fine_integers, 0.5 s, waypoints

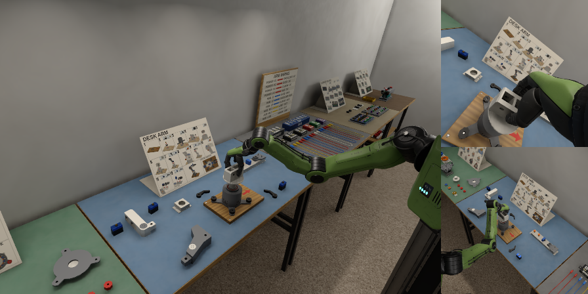R 610 -448 191, 0 1 -100, 59 -81 -1, 33, tips 15 22 124, 23 70 125, 6 70 125, -11 43 56. Base. Camera 858 523 826, -16 -87 -46, -99 15 6
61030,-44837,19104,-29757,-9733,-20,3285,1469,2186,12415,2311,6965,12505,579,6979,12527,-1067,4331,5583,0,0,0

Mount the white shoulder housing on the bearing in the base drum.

61045,-44816,18685,-29759,-9731,-26,1811,1784,5493,11309,2162,5225,12011,534,5193,11832,-1066,4339,5585,-16,0,-2
